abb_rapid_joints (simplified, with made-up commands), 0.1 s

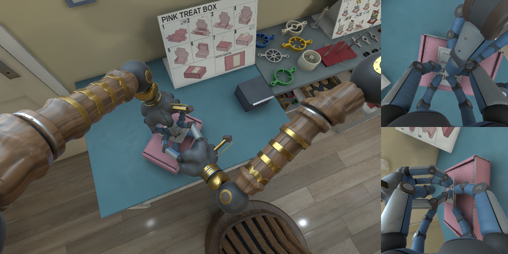R joints -10 72 -122 95 2 -86 -30, 609 283 120, 87 27 -42, -50 39 -78, 69, tips 0 -44 179, 45 0 179, 0 44 179, -44 0 179. L joints 47 89 -122 86 110 -58 41, 667 291 87, -16 -23 -96, -96 -18 20, 26, tips 0 24 179, 24 0 179, 2 -21 177, -22 2 177. Torso joints 454. Base. Camera 384 326 763, 35 -13 -93, -31 -95 2
T_ROB_R: MoveAbsJ [-10.4,71.7,-121.6,94.6,2.5,-85.8,-29.8], v10, fine, tool0;
T_ROB_R: g_MoveTo 69.2;
T_ROB_R: Set_thumb [0.0,-44.4,178.8];
T_ROB_R: Set_index [45.1,-0.4,179.1];
T_ROB_R: Set_middle [0.1,44.4,178.6];
T_ROB_R: Set_ring [-44.3,-0.2,178.5];
T_ROB_L: MoveAbsJ [47.0,88.8,-122.2,86.1,110.2,-57.7,40.7], v10, fine, tool0;
T_ROB_L: g_MoveTo 26.2;
T_ROB_L: Set_thumb [0.0,24.4,179.0];
T_ROB_L: Set_index [24.5,-0.1,178.7];
T_ROB_L: Set_middle [1.9,-21.3,176.9];
T_ROB_L: Set_ring [-21.6,1.8,177.0];
Set_torso [454.1];
Set_base [0.0,0.0,0.0];

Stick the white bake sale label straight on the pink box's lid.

T_ROB_R: MoveAbsJ [-10.3,72.2,-121.0,95.2,4.7,-85.7,-31.6], v30, fine, tool0;
T_ROB_R: Set_index [44.1,0.7,178.1];
T_ROB_R: Set_middle [0.1,44.5,178.6];
T_ROB_R: Set_ring [-44.4,-0.2,178.4];
T_ROB_L: MoveAbsJ [46.9,88.0,-122.3,85.4,110.4,-57.9,40.0], v40, fine, tool0;
T_ROB_L: g_MoveTo 34.8;
T_ROB_L: Set_index [24.2,-0.1,179.1];
T_ROB_L: Set_middle [-4.0,-30.2,181.8];
T_ROB_L: Set_ring [-29.5,-3.0,181.9];
Set_base [-0.1,0.0,0.0];
